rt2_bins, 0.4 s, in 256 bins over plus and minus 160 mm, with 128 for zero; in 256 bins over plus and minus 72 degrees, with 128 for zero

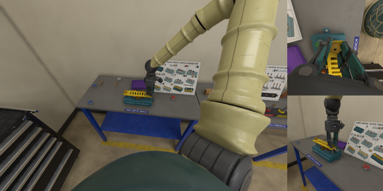R 582 -436 133, 0 -1 -100, -48 88 0, 25. Base. Head -35 45. Camera 118 -48 701, 58 -40 -71, -57 -82 0

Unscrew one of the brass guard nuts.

0 128 128 128 128 128 212 215 128 128 128 128 128
